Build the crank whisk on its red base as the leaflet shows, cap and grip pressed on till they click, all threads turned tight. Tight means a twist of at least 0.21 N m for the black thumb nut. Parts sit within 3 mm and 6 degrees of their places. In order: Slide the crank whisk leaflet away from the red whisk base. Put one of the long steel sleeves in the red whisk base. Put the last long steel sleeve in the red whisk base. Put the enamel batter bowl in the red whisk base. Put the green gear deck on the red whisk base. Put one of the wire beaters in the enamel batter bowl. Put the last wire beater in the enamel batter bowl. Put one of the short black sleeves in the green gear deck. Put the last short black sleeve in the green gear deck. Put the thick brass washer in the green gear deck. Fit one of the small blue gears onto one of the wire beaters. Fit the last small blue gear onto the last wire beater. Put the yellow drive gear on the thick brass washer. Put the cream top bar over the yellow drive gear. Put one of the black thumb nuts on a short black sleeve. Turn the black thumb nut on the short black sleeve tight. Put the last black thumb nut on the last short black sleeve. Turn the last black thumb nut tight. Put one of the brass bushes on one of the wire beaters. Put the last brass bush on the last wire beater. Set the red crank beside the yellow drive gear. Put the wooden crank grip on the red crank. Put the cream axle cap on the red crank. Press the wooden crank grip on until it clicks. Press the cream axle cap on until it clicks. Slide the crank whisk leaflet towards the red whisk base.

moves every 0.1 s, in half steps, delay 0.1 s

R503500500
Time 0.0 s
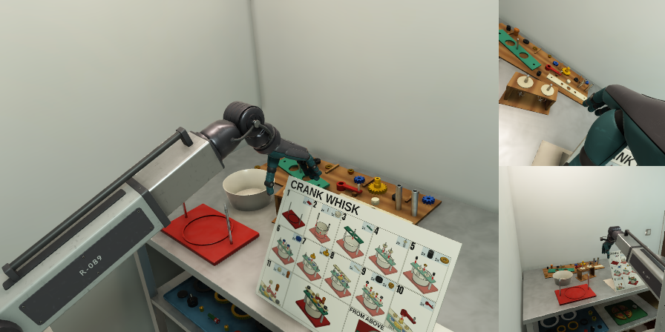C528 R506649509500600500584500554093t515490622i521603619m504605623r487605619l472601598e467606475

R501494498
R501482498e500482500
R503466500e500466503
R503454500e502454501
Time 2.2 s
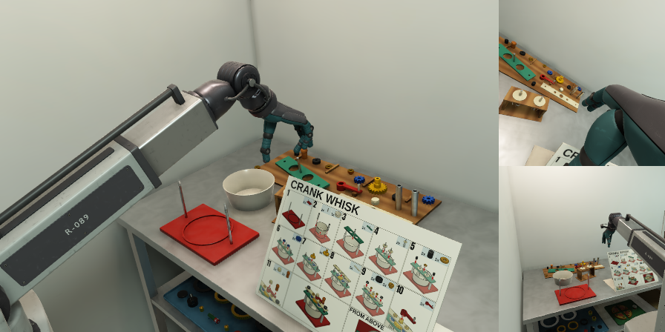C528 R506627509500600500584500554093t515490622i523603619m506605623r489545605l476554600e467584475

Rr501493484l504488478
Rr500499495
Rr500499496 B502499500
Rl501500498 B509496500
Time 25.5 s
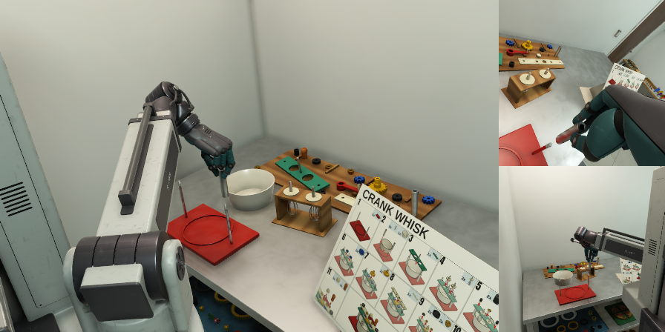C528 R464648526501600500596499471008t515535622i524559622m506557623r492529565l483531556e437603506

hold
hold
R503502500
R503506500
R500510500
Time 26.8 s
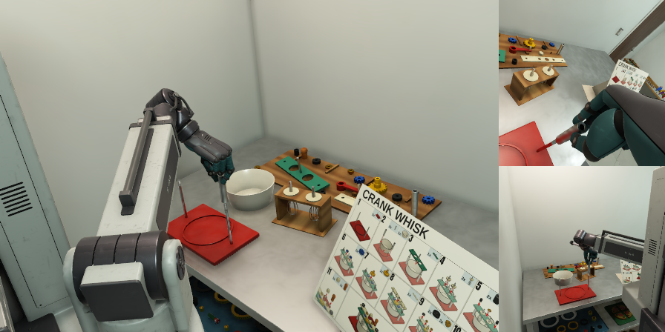C528 R463652527501600501596500471008t515535622i524559622m506557623r492529565l483531556e436607506

R503508500
R503508500
R503508500
R503508500
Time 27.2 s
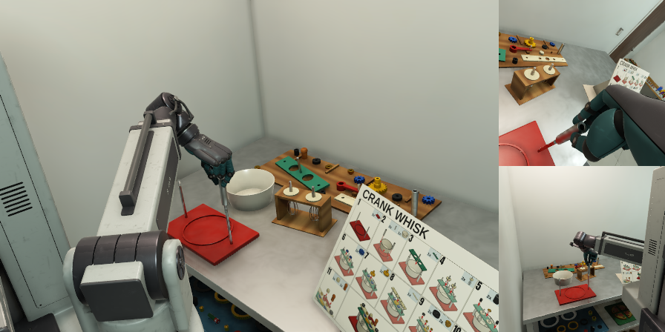C528 R463655527501600501596499471008t515535622i524559622m506557623r492529565l483531556e435609506

R504510498
R504510498
R503510500
R503510500
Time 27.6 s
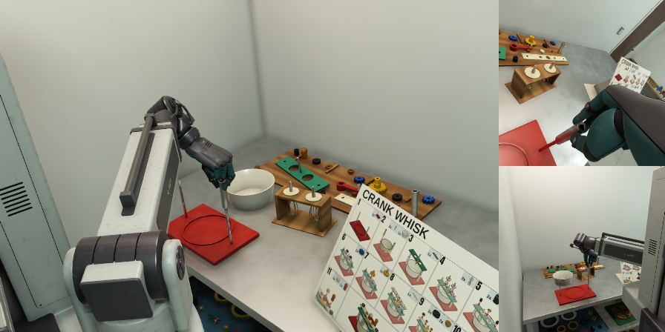C528 R463657527501600501596499471008t515535622i524559622m506557623r492529565l483531556e435610506

R503512500
R503510500t499513495i498494499m500491496
R503510500
hold
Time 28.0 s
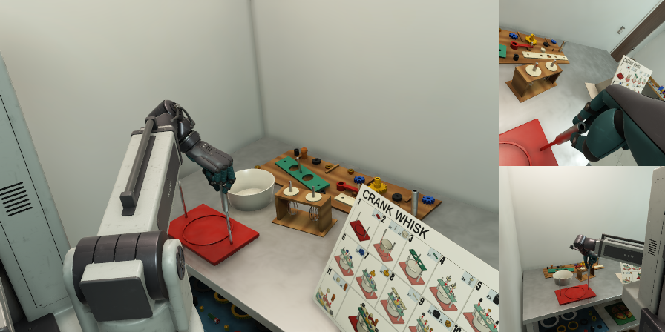C528 R463660527501600501596499471008t515535622i524559622m506557623r492529565l483531556e435612506

hold
hold
R503514500
R503534500
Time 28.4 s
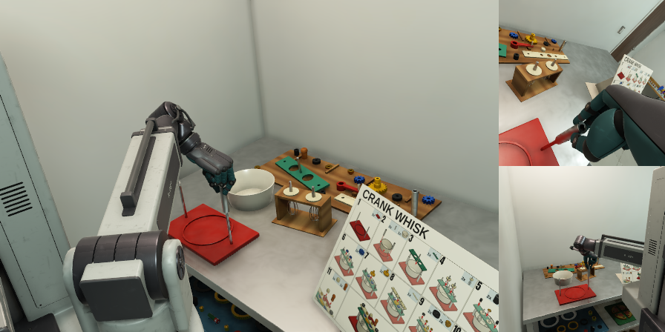C528 R463660527501600501596499471008t515535622i523559622m506557623r492529565l483531556e435613506

R503552500
R504562498
R504568498
R503568497
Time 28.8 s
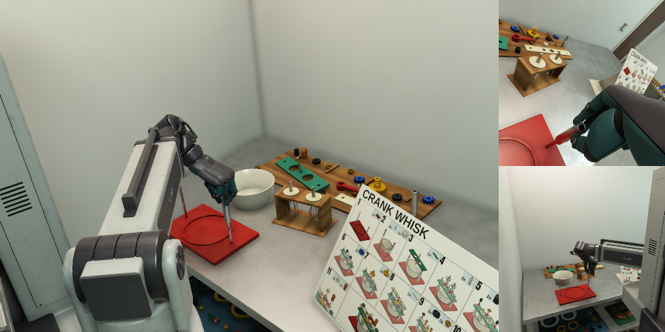C528 R463671528501600501596499471009t514534622i523559622m506556623r492529565l483531556e435621506

R503564497
R503554497
R503538497
R503522497
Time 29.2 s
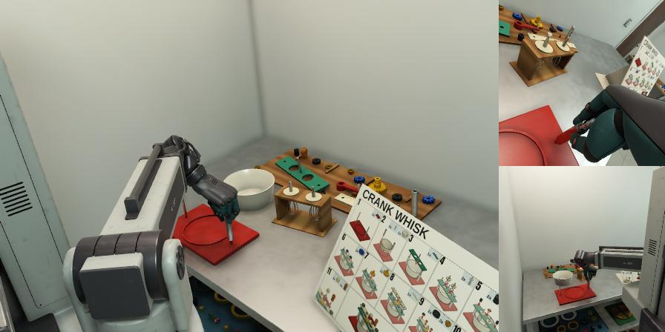C528 R463684528501600501596499471009t515534622i523559622m506556623r492529565l483531556e435632506

hold
R504502498
R504500498500500500500
Ri500496499m500493497
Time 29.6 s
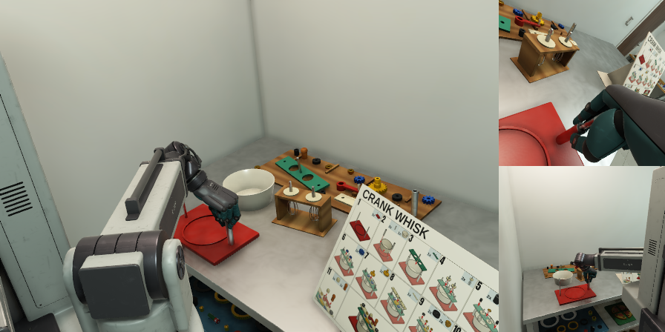C528 R463687528501600501596499471009t515534622i523558622m506556623r492529565l483531556e435635506

R503500500
hold
hold
hold
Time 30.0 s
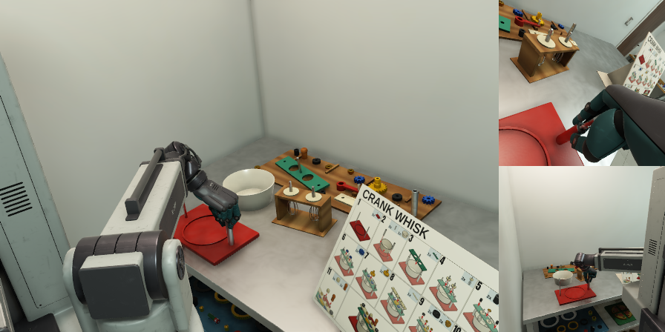C528 R463687528501600501596499471009t515534622i524558622m506556623r492529565l483531556e435635506

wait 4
Ri499497499
Rt500507498i499498500m500496499r500500499
Rt500499500i500501500m500501500r500500499l501500500
Rr499500500l500500499
Rt500499500i500501500r499500500l499500500
Ri500501500m500501500r500500499l500500501
Rt500499500i500502501m500502500r501500500l500500501
Rt500495500i500506501m500507500r501500501l501500502
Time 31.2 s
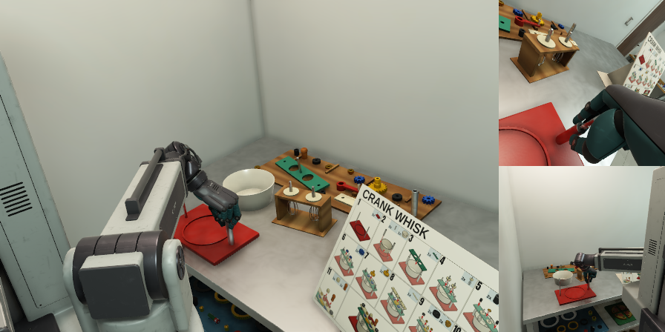C528 R463687528501600501596499471013t515532622i524560622m506558623r492528565l482531556e435635506

Rt500491499i500509500m500512499r500500503l500500506
Rt500493499i500508500r499502509l500500509
Rt500497500m500506500l500499508
Rt500501500r500501505l500501507
